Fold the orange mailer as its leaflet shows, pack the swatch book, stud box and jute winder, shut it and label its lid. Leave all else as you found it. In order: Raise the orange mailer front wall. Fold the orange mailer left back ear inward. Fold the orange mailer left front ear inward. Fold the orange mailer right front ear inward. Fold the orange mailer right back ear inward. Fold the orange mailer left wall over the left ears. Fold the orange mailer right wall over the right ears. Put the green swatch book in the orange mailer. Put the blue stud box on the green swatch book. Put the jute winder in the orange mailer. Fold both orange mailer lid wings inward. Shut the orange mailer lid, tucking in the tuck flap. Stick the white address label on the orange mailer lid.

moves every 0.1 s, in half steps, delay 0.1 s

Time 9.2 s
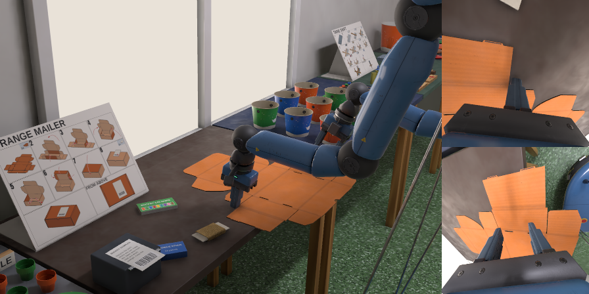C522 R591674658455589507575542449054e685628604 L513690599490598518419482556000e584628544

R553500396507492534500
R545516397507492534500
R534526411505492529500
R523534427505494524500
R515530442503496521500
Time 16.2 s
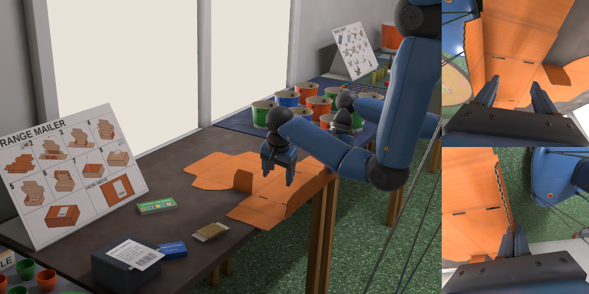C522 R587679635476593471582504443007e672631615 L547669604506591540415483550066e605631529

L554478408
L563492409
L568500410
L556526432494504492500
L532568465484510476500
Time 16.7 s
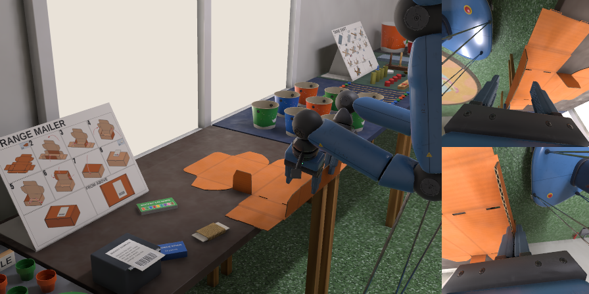C522 R587679635476593471582504443007e672631615 L562666579507591540415484551066e627628517

L497578499484512475500
L466550527491506486500
L457524545496502495460
L466508554498500501460
R501504497 L486502560501500502460
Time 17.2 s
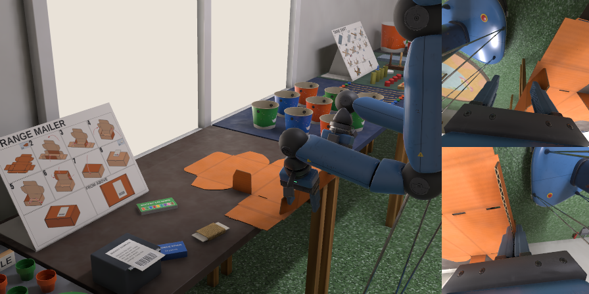C522 R587679635476593471582504443007e672631615 L558680584522593530418501557066e612631525

L505500562
L521500559501500497465
L531500556
L537500556
L537500556
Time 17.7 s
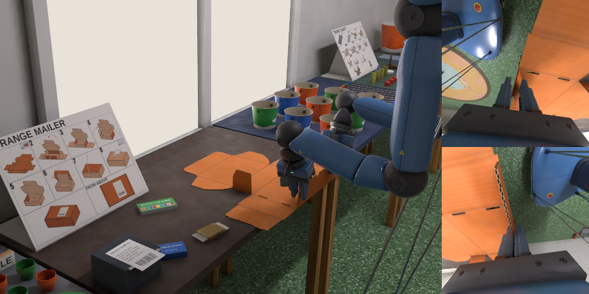C522 R587679635476593471582504443007e672631615 L562680600522593530417501556020e607631527

L537498556
L538498557
L534500548500500500500
L527500534
L517500517502500499480
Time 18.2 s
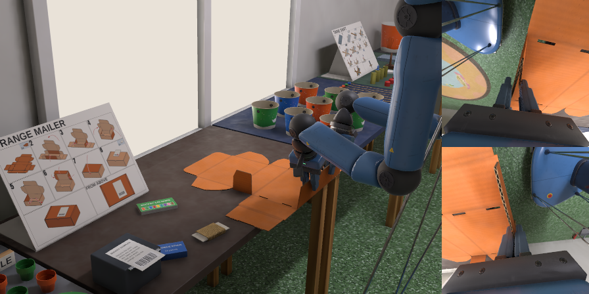C522 R587679635476593471582504444007e672631615 L572680614521593530417500556020e604631530

L509500505
hold
L499500498500500500500
hold
hold
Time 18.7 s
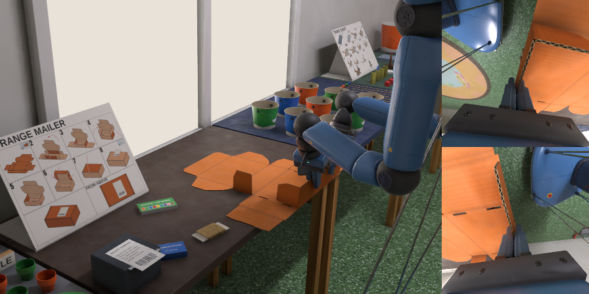C522 R587679635476593471582504444007e672631615 L574680615521593531418500557007e605631530

L500500500
hold
hold
R500500500
hold
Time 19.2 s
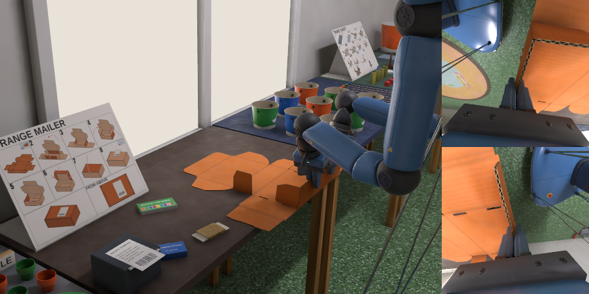C522 R587679635476593471582504444007e672631615 L574680615521593531418499557007e605631530

hold
hold
R500500500
hold
hold
hold
R500500500500500500533
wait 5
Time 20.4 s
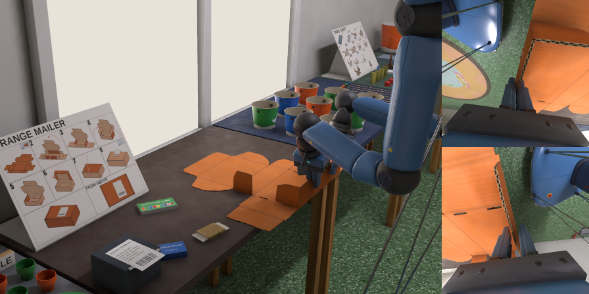C522 R587679635476593471583504444035e672631615 L574680615521593531418499557007e605631530

hold
hold
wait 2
R503500507
R518502534499500498500
R533504562498500496500
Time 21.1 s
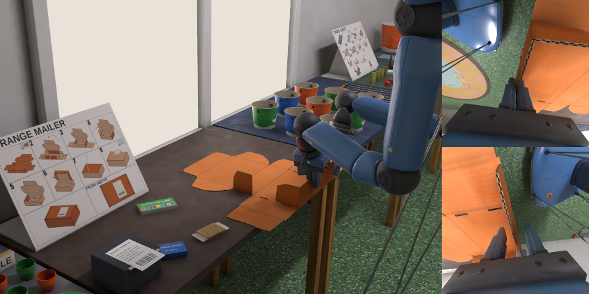C522 R589679638476593470583503444040e671631615 L574680615521593531418499557007e605631530

R537504575498500496500
R527500576498500496500
R495500573502500495500
R462500564507500492500
R443498538510500493500
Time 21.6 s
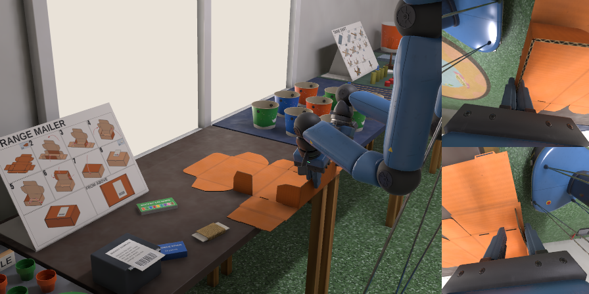C522 R591680657481594471583500444040e662631622 L574680615520593531417499556007e605631530

R437498507509502496500
R442498481513502494500
R451498466515500491500
R464498455515500491500
R477500451514500491500
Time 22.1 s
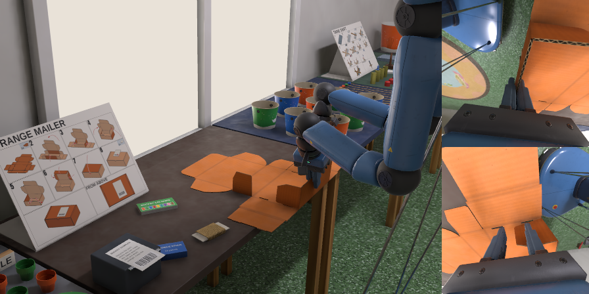C522 R577679653488598483582500443040e654630625 L574680615520593531417499556007e605631530

R490500451510500493500
R502500453506500495500
R516500453504500498500
R523500459
R515500475
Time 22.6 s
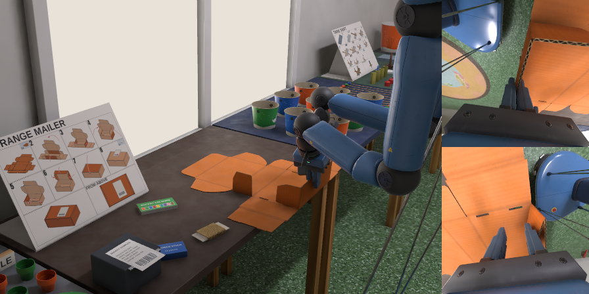C522 R578679640492599489582500443039e658631621 L574680615521593531417500556007e605631530

R499502498495508498461
R471502531481536491500
R446498563467564487500
R444492584462574485500
R460488594464576484500
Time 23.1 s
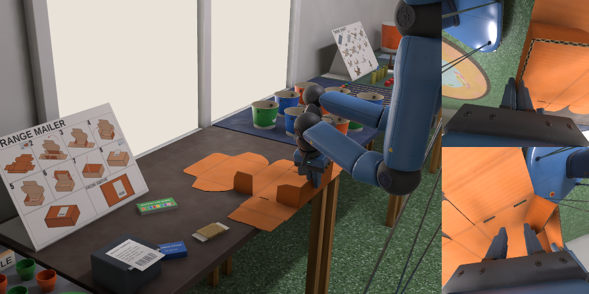C522 R570679651492595471553480418022e645628630 L574680615521593531417500556007e605631530

R483484596465576486500
R499480598465576486500 L502494499502500504500
R505482599462576485500 L507472497510500517500
R501488601462576485500 L512448492521500530500
R496504599465576486500 L514436491524500537500
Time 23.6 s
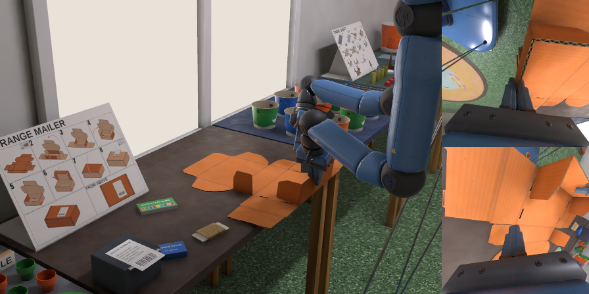C522 R568675678475583449484445418000e637620649 L575674614509592539418485556007e609631523

R492524587469568486500 L514434491525500539500
R491554551481540491500 L514434491526502536500
R492570515 L512438492524502533500
R495548498 L506462495514500520500
hold
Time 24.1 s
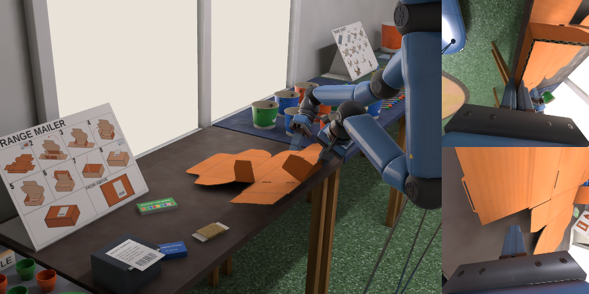C522 R566687690463576446456435438000e633612663 L578658612483581557428450549006e613628505

hold
hold
R489502481
R478504466 L500502500
R481502474 L502512499504500505500
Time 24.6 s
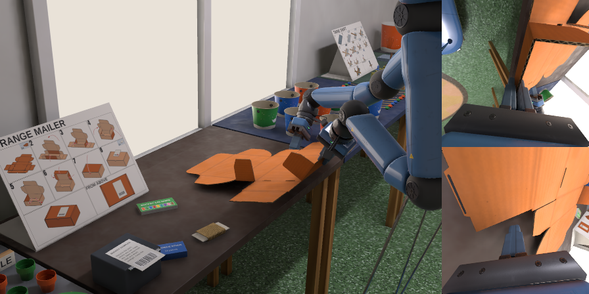C522 R564688686463576447457436437000e632613660 L578658612483580557428450549006e613628505

L501526497505500506500
R499500498 L496542502493500490500
R497500499 L492554506480500472500
R493498494 L487560510473500462500
R488494488 L487562510472500458500
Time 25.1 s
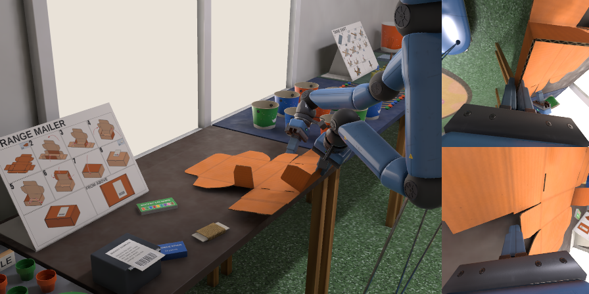C522 R562687685463577447457436437000e632614659 L577671613495588548422467553006e613630513

R484484476 L486554509474500459500
R479474465503496501500 L488542508477502465500
R479464459518476509500 L494522505485502478500
R480462457534454517500 L498506501
R478470457543438522500
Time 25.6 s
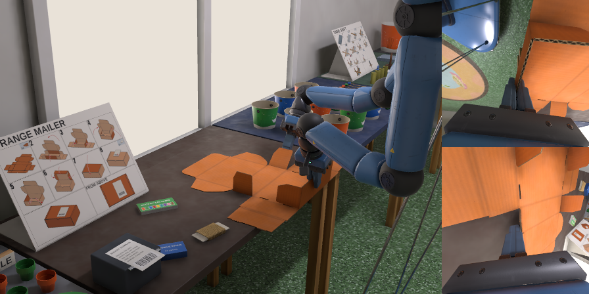C522 R556680676467582452473443422000e633618650 L574680615518593533417496556007e606631528

R476482458547430520500
R472494458550424516500
R472506460550422512500
R476518463545420507500
R478526468539418504500
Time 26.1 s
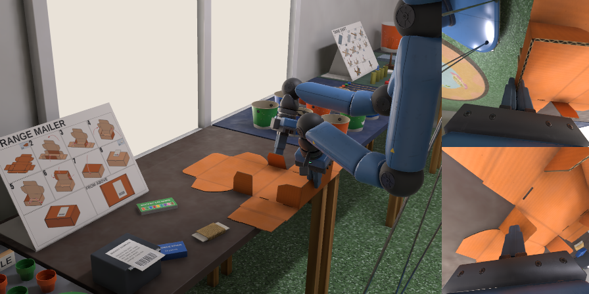C522 R549680665483595475543485411000e629620640 L574680615518593533417496556007e606631528

R483542473535418499500
R488554479531424496500
R493536490521452497500
R499512498
hold
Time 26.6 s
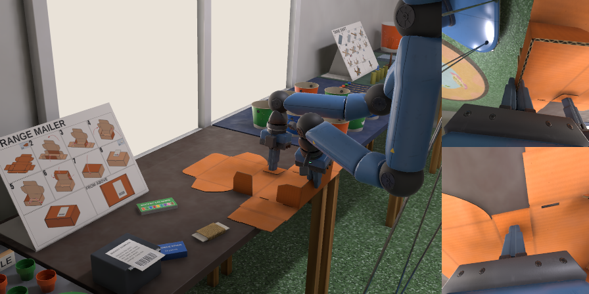C522 R546688661494599492583501444000e623618636 L574680615518593533417496556007e606631528

hold
R501492502496498502540
R502480504493496503540
R507476514495498503540
R515480522498500501540
